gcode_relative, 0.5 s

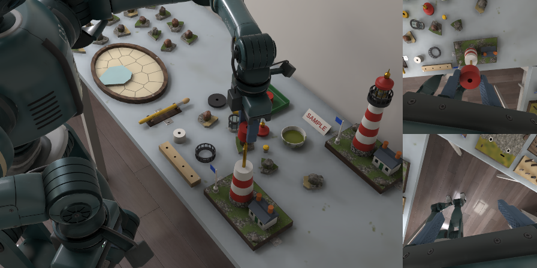R 347 -333 1176, 0 0 -100, 0 -100 0, 110. L 481 112 1067, -1 0 -100, 52 -86 -1, 39. Base. Camera 583 -626 1850, -18 66 -73, 97 26 -1

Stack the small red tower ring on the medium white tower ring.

T2 G91 G1 X1.0 Y-4.4 Z-5.1 A0.0 B0.0 C0.0 S33.5
